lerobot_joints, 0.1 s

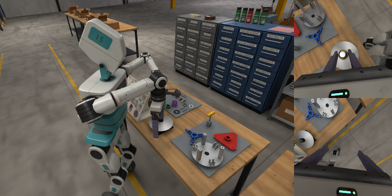R joints 140 41 -118 90 -54 98 -138, 446 -243 1185, 0 0 -100, 0 -100 0, 128. L joints 104 71 -104 133 -86 61 -2, 375 174 979, 18 -38 -91, -90 -44 0, 43. Torso joints 383. Base. Camera 583 -875 1789, -24 80 -56, 97 26 -5
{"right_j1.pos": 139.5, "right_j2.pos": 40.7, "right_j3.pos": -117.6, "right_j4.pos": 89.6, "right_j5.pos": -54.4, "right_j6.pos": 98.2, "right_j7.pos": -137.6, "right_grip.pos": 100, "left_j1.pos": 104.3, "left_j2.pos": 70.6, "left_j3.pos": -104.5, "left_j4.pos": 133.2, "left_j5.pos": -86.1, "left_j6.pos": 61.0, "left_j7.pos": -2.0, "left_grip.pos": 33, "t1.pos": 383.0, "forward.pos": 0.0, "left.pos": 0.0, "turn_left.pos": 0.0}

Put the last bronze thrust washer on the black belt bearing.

{"right_j1.pos": 139.5, "right_j2.pos": 40.7, "right_j3.pos": -117.6, "right_j4.pos": 89.6, "right_j5.pos": -54.4, "right_j6.pos": 98.2, "right_j7.pos": -137.6, "right_grip.pos": 100, "left_j1.pos": 102.5, "left_j2.pos": 70.5, "left_j3.pos": -105.4, "left_j4.pos": 133.2, "left_j5.pos": -88.4, "left_j6.pos": 59.5, "left_j7.pos": -1.8, "left_grip.pos": 25, "t1.pos": 383.0, "forward.pos": 0.0, "left.pos": -0.1, "turn_left.pos": 0.0}
